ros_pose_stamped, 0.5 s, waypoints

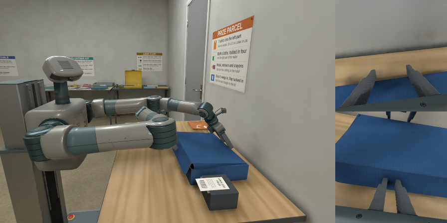R 601 31 843, 66 4 -75, 5 -100 0, 21. L 917 47 841, 58 3 -81, 5 -100 0, 79. Base. Camera 437 -907 1302, 12 96 -26, 99 -12 1
right_pose: {position: {x: 0.6009, y: 0.0313, z: 0.8431}, orientation: {x: -0.935, y: -0.025, z: -0.352, w: 0.009}}
right_gripper: {position: 0.0207}
left_pose: {position: {x: 0.9170, y: 0.0467, z: 0.8414}, orientation: {x: -0.951, y: -0.024, z: -0.307, w: 0.008}}
left_gripper: {position: 0.0793}
base: {forward: 0.0000, left: 0.0000, turn_left: 0.000}

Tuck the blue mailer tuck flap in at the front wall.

right_pose: {position: {x: 0.6173, y: 0.0307, z: 0.8608}, orientation: {x: -0.934, y: -0.021, z: -0.357, w: 0.009}}
left_pose: {position: {x: 0.9141, y: 0.0457, z: 0.8394}, orientation: {x: -0.953, y: -0.023, z: -0.301, w: 0.008}}
left_gripper: {position: 0.0795}
base: {forward: 0.0003, left: 0.0000, turn_left: 0.000}
